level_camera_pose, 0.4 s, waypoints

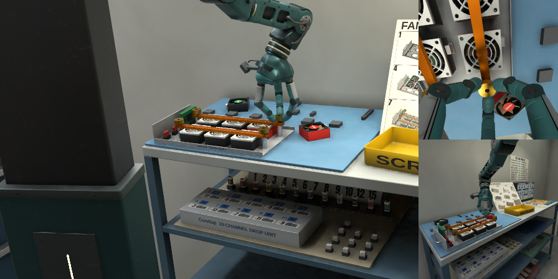R 128 492 1458, 4 100 3, 94 -5 34, 19, tips 0 -19 152, 14 8 152, -15 9 151. Base. Camera 1444, -4 35 94, 99 11 0
R532623614504600503594495534019t500500500i500500500m500500500 B500500500

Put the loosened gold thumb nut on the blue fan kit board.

R532623614501600502524498597005t500513494i485491492m514491492
